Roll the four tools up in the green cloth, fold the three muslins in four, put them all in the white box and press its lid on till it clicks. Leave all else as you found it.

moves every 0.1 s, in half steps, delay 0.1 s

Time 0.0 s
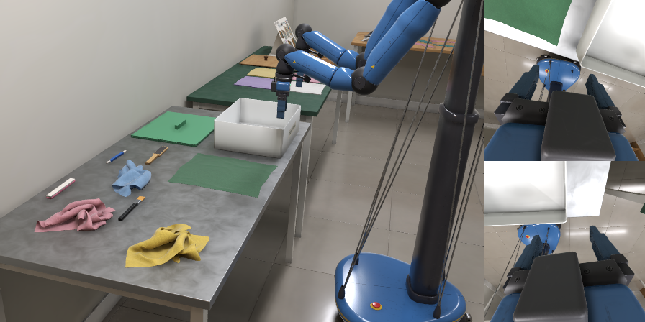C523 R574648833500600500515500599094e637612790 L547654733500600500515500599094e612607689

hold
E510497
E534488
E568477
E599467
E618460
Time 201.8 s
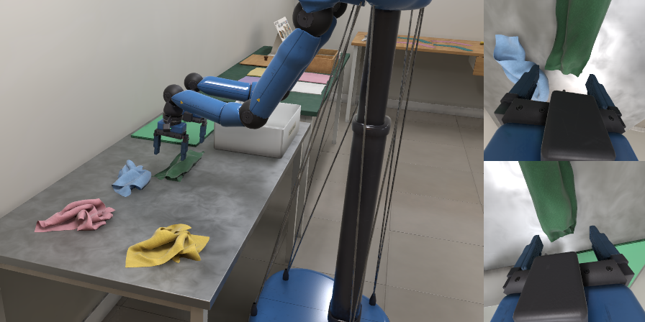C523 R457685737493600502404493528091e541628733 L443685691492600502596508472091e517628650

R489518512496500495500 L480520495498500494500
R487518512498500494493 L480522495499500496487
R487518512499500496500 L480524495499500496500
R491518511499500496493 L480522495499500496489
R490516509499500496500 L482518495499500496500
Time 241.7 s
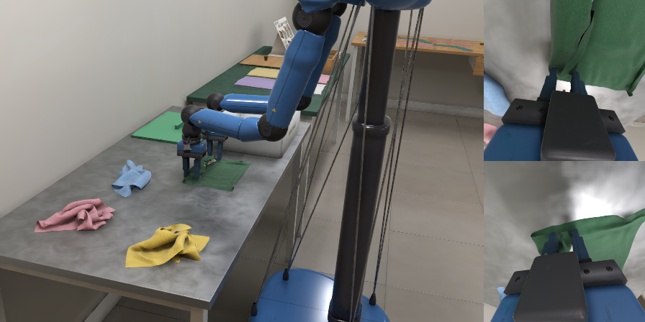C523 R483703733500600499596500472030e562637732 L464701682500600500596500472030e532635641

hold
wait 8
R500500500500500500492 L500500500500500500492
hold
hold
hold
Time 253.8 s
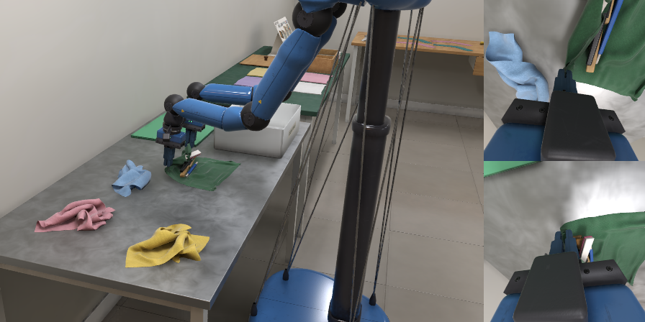C523 R456694740488599504595513472009e543630734 L441693689487599503595513472002e518629648

hold
hold
hold
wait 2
R496504501 L496502501
R490510503500502500500 L492506500502500499500
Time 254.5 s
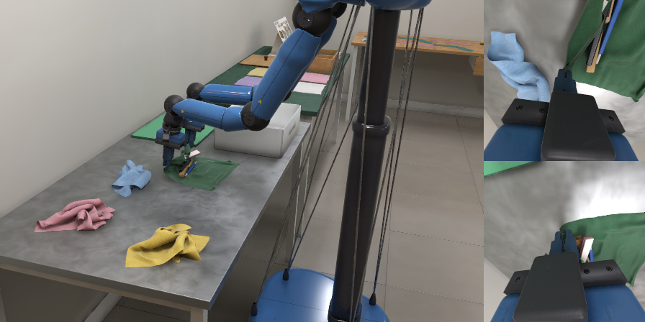C523 R456694741487599504595514472009e543629734 L441693689486599504595514472002e518629648

R485514506501504502500 L487510500
R485518506499506502500 L487512500
R487520504498508501500 L489512499
R490522503498508501500 L491512498
R494520502500508500500 L493512498
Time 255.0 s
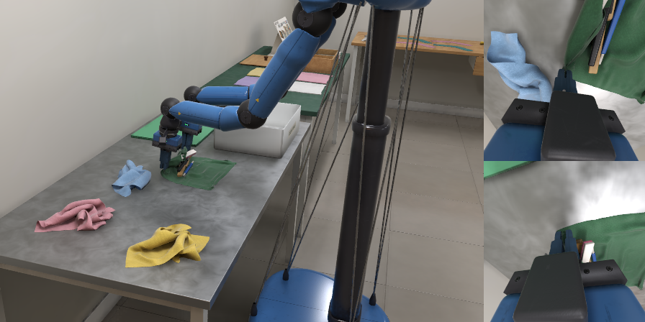C523 R452699742487599504594514468009e539627735 L438696689487599504595514472002e515628649

R496516501500506500500 L495510497
R498510501
hold
L500500500
R500498500
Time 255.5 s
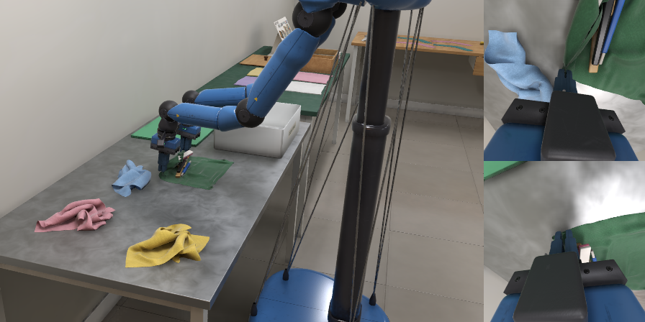C523 R451703742487599504592514464009e537626735 L436698688487599504595514472002e514627649

hold
hold
hold
R499498498
hold
hold
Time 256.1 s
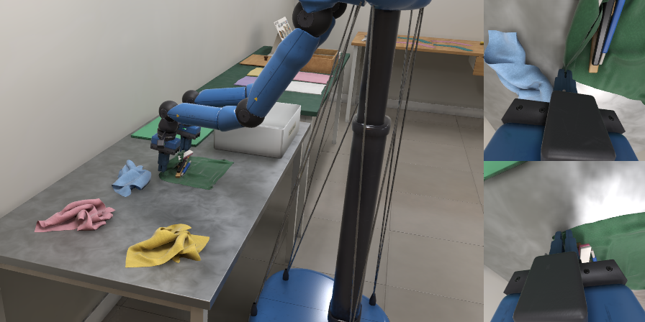C523 R451703742487599504592514464009e536626735 L436698688487599504595514472002e514627649

R500500500
hold
hold
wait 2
R500498500500502500508
hold
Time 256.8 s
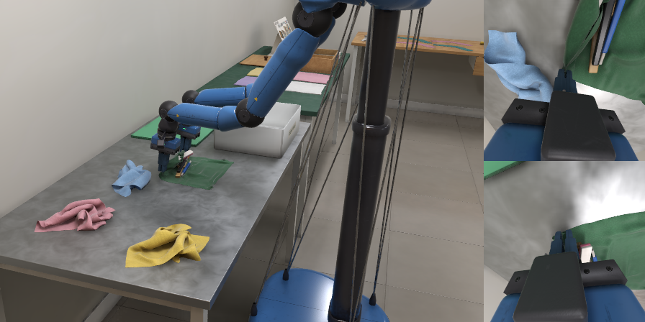C523 R451703742487599504592514464009e536626735 L436698688487599504595514472002e514627649

R501498502500500500516
hold
R500498500500500500504
R502492499500502500500
R502480499
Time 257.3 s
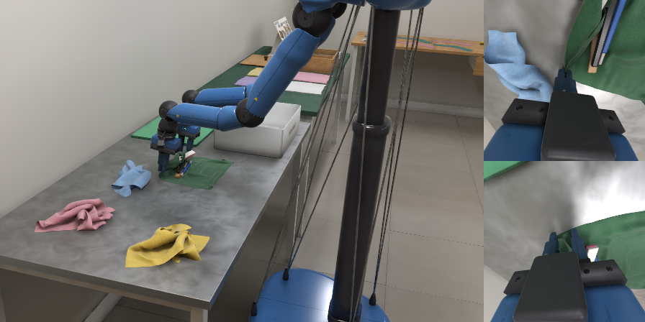C523 R451702742487599504592514463028e536626735 L436698688487599504595514472002e514627649

R503468497498504499500
R507458496496508495504
R512460492498510494500
R517470487498508494500
R527478478496508495500
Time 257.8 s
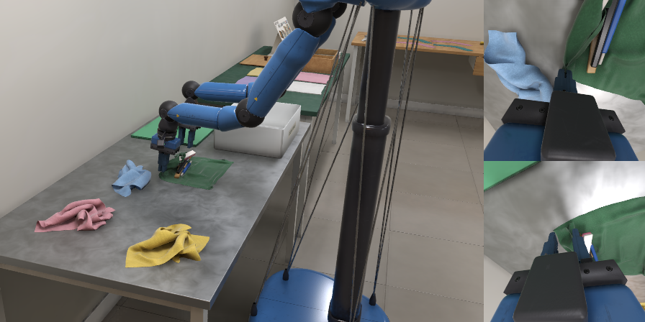C523 R453693741490599503590510457032e538627734 L436698688487599504595514472002e514627649

R535480471496510495505
R536486473498510494500
R529490479499506496500
R517496487
R507500496499502498500
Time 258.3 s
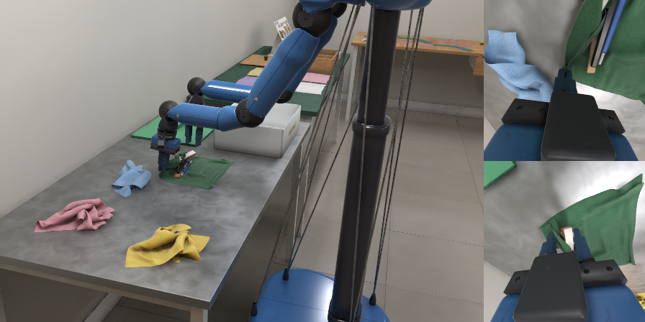C523 R461689734494600502587506451037e544630732 L436698688487599504595514472002e514627649

hold
hold
hold
R500498500
hold
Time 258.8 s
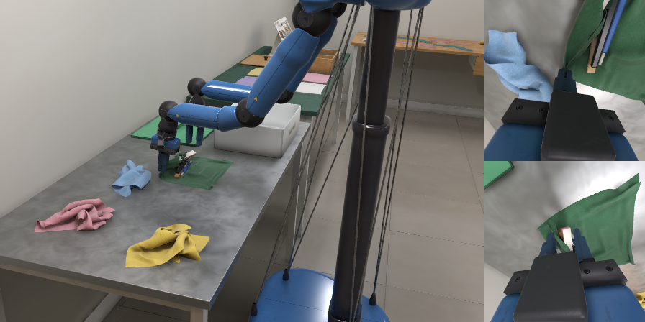C523 R462689734495600501587505450037e545630732 L436698688487599504595514472002e514627649

hold
hold
hold
hold
hold
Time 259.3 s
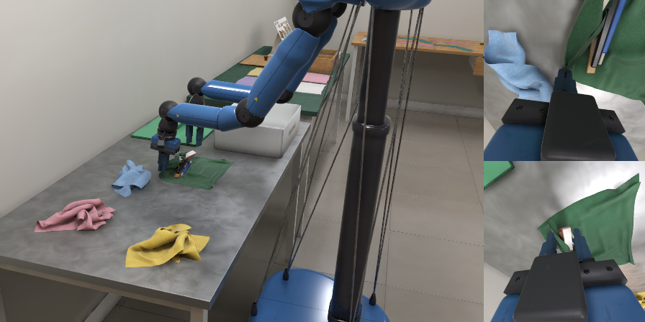C523 R462689734495600501587505450037e545630732 L436698688487599504595514472002e514627649

hold
R501502498505500509500
R501506496511502518500
R502508493515504523500
R502508491517504524497
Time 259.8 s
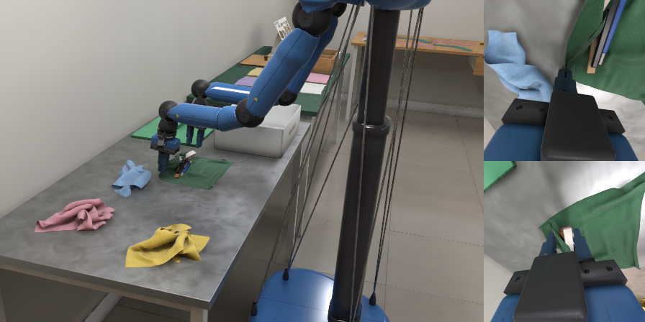C523 R462690734486599507585516450037e549632731 L436698688487599504595514472002e514627649

R502510491517504524500
R500510494514504521500
R499512498508502514500
R500512500504502507500
R498514501
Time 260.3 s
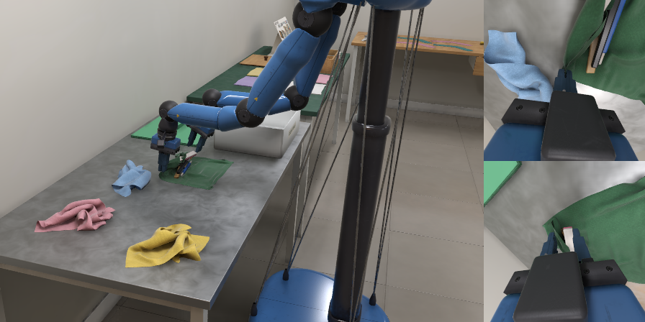C523 R462693732469593519579536451034e559636729 L436698688487599504595514472002e514627649

R496514501501500502500
R495514504
R497514503
R495512504
R497512503
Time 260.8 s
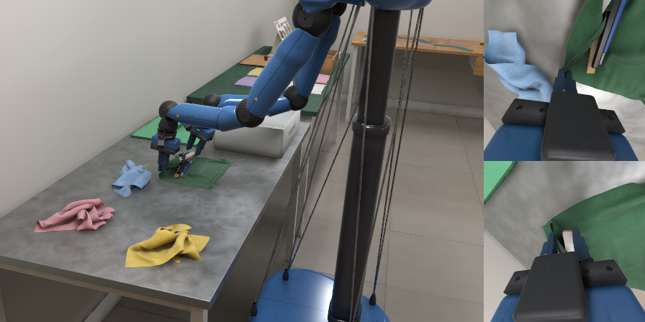C523 R461697733468593520578538451034e559636729 L436698688487599504595514472002e514627649

R497508503
R498504501
R498502501
R500500500
hold
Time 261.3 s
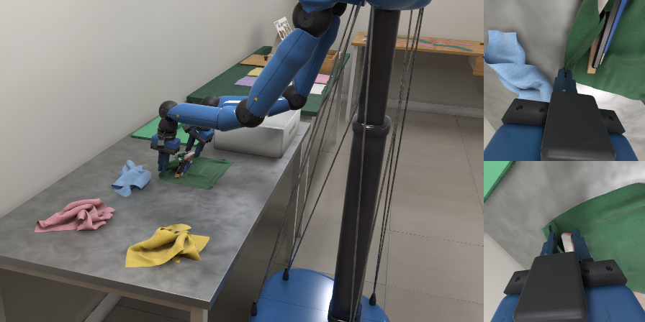C523 R460698733468593520578538451034e558635729 L436698688487599504595514472002e514627649

hold
hold
hold
hold
hold
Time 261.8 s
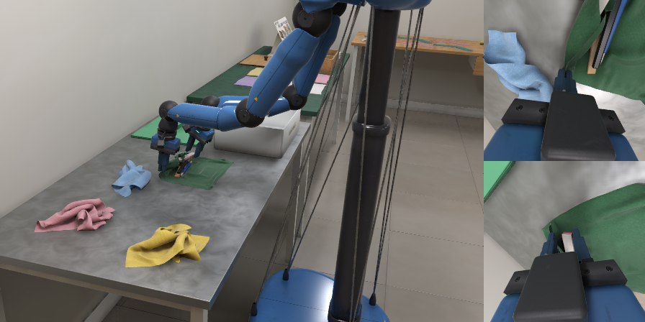C523 R460698733468593520578538451034e558635729 L436698688487599504595514472002e514627649

hold
hold
hold
hold
hold
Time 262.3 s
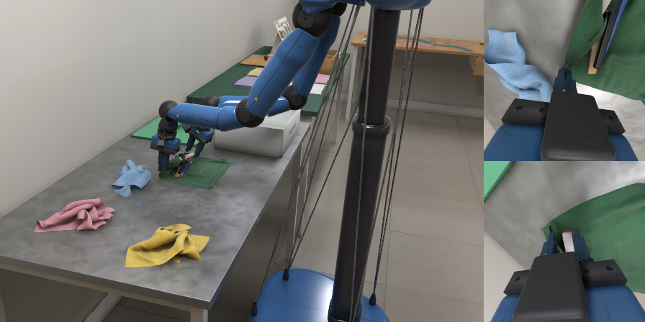C523 R460698733468593520578538451034e558635729 L436698688487599504595514472002e514627649

hold
hold
hold
hold
hold
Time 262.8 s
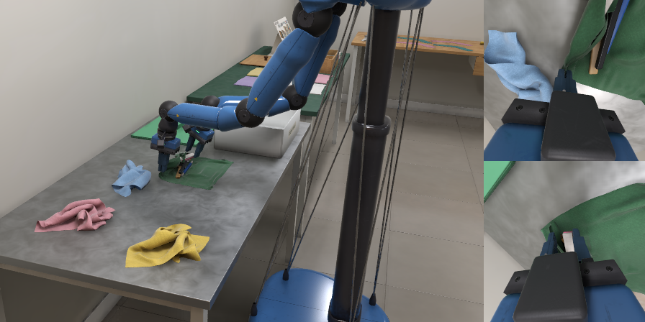C523 R460698733468593520578538451034e558635729 L436698688487599504595514472002e514627649

hold
hold
hold
hold
hold
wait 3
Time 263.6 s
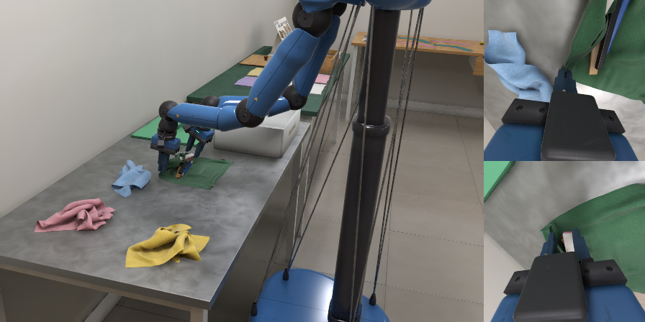C523 R460698733468593520578538451034e558635729 L436698688487599504595514472002e514627649

hold
hold
hold
hold
hold
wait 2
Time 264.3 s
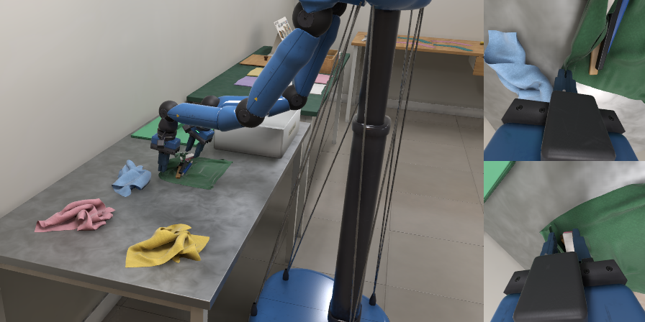C523 R460698733468593520578538451034e558635729 L436698688487599504595514472002e514627649

hold
hold
R500500500500500500467
hold
hold
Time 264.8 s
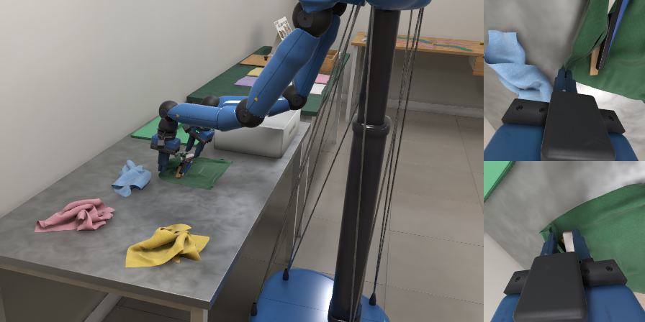C523 R460699733468593520578537451034e558635729 L436698688487599504595514472002e514627649

hold
hold
hold
hold
hold
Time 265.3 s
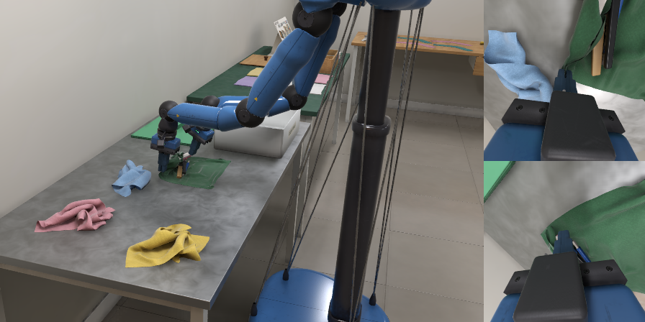C523 R460698733468593520578537451000e558635729 L436698688487599504595514472002e514627649

hold
hold
hold
hold
hold
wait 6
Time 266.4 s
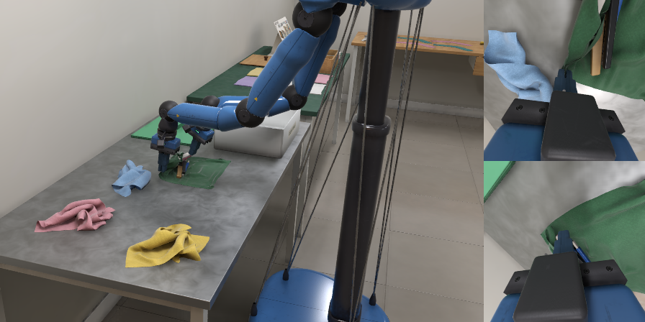C523 R460698733468593520578537451000e558635729 L436698688487599504595514472002e514627649

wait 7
R502492499496492493510
R504484499492484488511
R502480499492486488500
R501482502495490491532
R497486503
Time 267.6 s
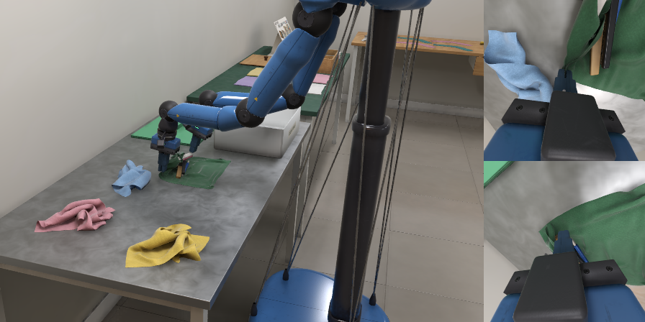C523 R460695733474596513585529457000e556635730 L436698688487599504595514472002e514627649

R493490504499500498500
R495494504
hold
hold
hold
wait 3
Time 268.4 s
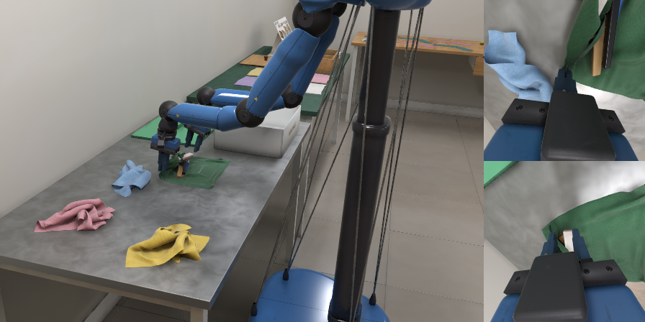C523 R459694734475596512586528457032e554634730 L436698688487599504595514472002e514627649

R500500500500500500497
R499504498499500496500
R499506496496502493500
R501508496495504491500
R501512496495504491500
R501512496496502493500
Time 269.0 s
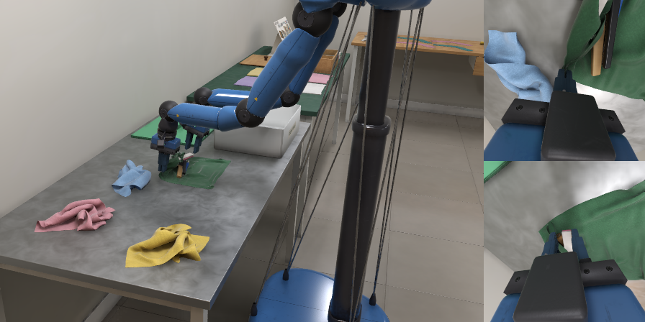C523 R459695733481598510587522455029e551633730 L436698688487599504595514472002e514627649

R501510496496502495500
R499510498
R498510501499500498500
R498510501
R499510498
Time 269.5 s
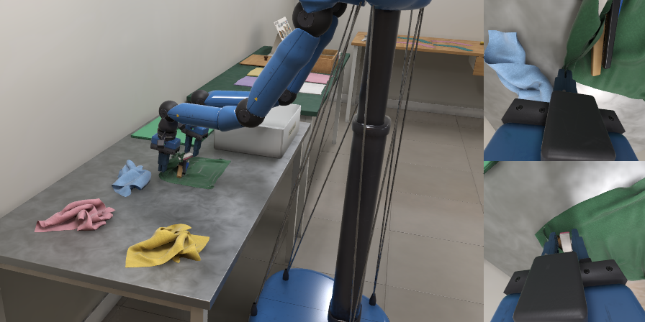C523 R459699733485598508587517454029e548632730 L436698688487599504595514472002e514627649

R500510500
R498510501
R498510501
R498510501
R498510501
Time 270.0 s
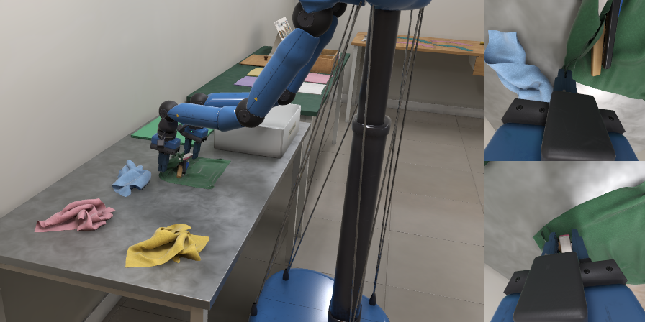C523 R459702733485598508587517454029e546631730 L436698688487599504595514472002e514627649

R500506500
R501506502
hold
hold
hold
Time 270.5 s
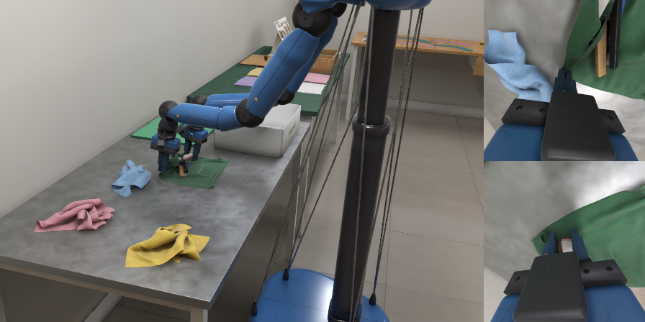C523 R458703733485598508587517454029e546631730 L436698688487599504595514472002e514627649

hold
R499498498500500500471 L500498500500500500507
hold
R500500500
L500500500
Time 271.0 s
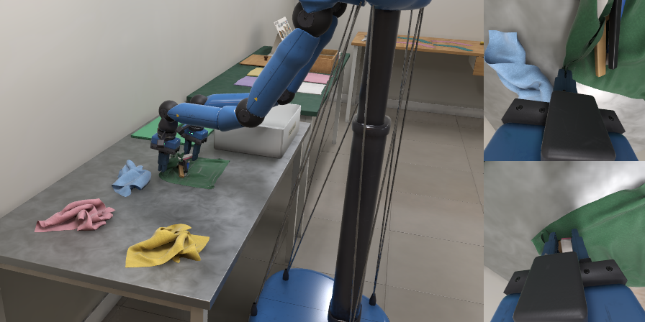C523 R458703733485598508587517454028e546631730 L436698688487599504595514472002e514627649

hold
L500500500500500500497
hold
hold
L502498499500500500507
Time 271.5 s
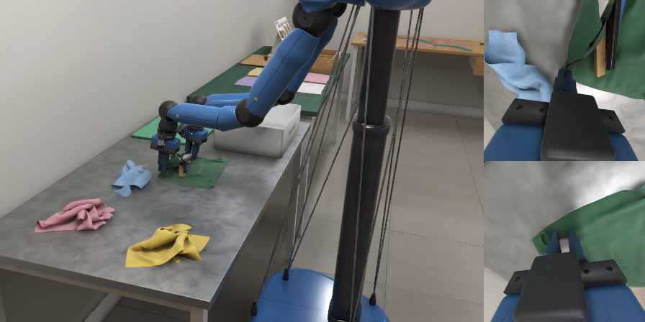C523 R458703733485598508587517454020e546631730 L436698688487599504595514472002e514627649

hold
L500500500
hold
L500500500500500500497
hold
hold
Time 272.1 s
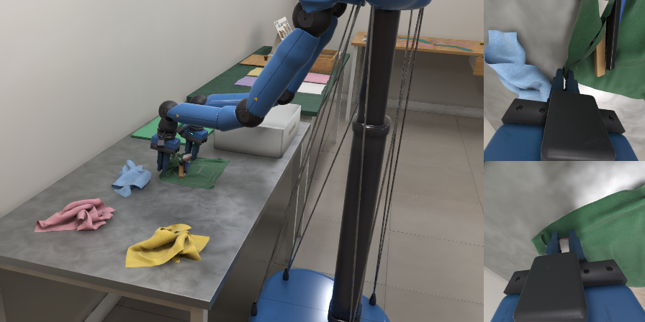C523 R458703733485598508587517454020e546631730 L436698688487599504595514472009e514627649

hold
hold
hold
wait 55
R501498502
R503498503
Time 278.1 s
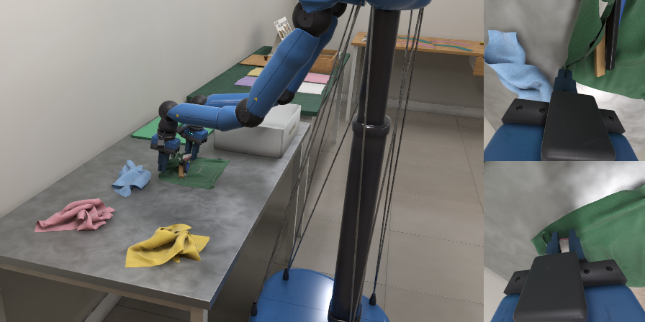C523 R458703733485598508587517454020e546631730 L436698688487599504595514472002e514627649

R504498505
R504498507 L499498498
R504498507
R505496509
R507496508 L499500498
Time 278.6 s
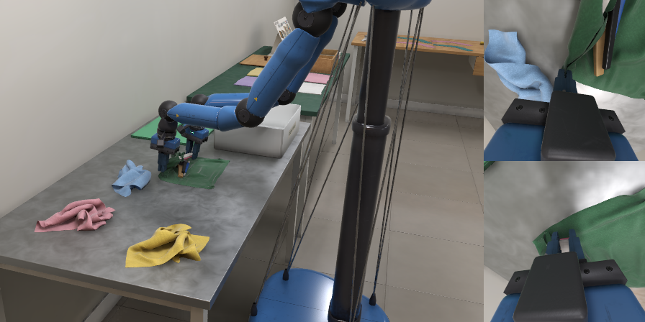C523 R459703734485598508587517454020e547631731 L436698688487599504595514472002e514627649

R507498508
R507498510
R505496511
R505496509 L499500498
R505496509
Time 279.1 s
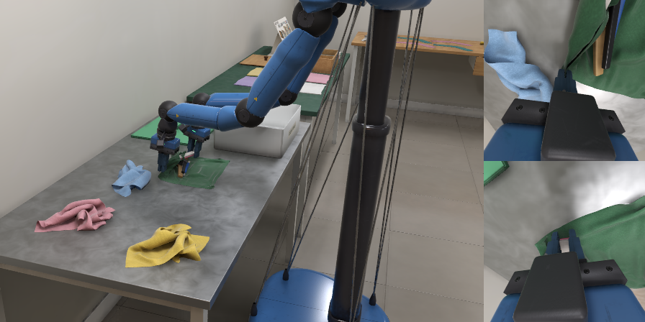C523 R461702737485598508587517454020e549632732 L436698688487599504595514472002e514627649

R507496508 L499500498
R507496508
R505498511 L499498498
R505498511
R504498507 L499500498
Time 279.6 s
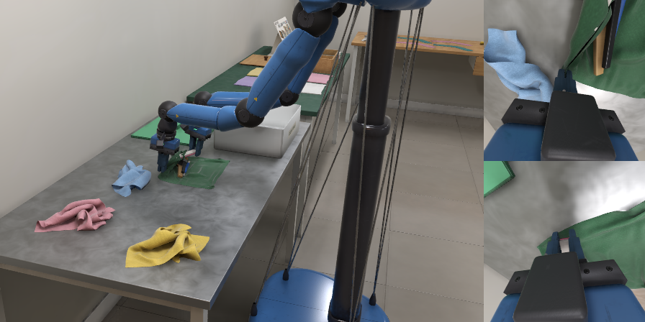C523 R462701740485598508587517454020e550633733 L436698687487599504595514472002e514627649

R504498505 L499500498
R504496505
R504496505
R503498503
hold
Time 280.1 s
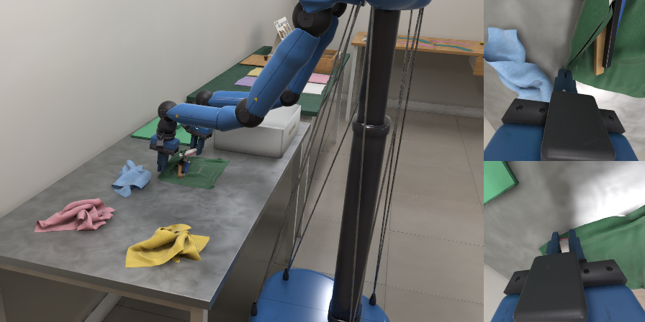C523 R463701741485598508587517454020e551633733 L436698687487599504595514472002e514627649

R501500502
hold
hold
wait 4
R502498501 L499500498
R503498503
